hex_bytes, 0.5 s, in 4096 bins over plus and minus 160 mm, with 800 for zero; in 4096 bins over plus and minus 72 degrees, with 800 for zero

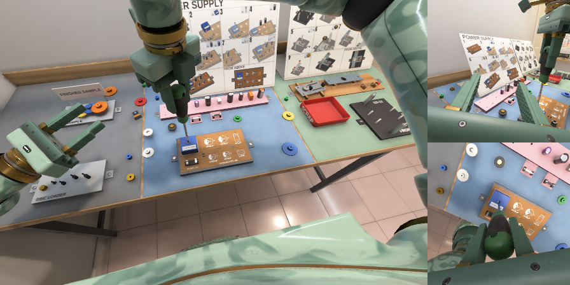R -76 257 267, -2 100 1, 61 0 79, 33. L -272 275 236, 63 -9 77, 78 15 -61, 55. Base. Head -12 58. Camera 463, 0 85 53, 100 0 0

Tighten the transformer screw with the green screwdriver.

7F680E8017F5800B62FFF8008008008008008007EE800800800800800
